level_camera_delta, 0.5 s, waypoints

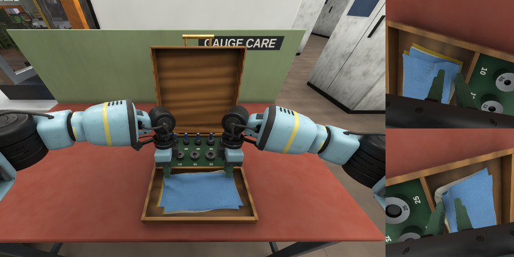R 128 462 289, 0 98 -22, 1 -22 -98, 20. L -91 463 288, 1 97 -23, -2 23 97, 20. Base. Head 0 41. Camera 518, 0 66 75, 100 0 0

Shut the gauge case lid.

R495407527523500500503 L462433498508500500503 B500500500 E501500
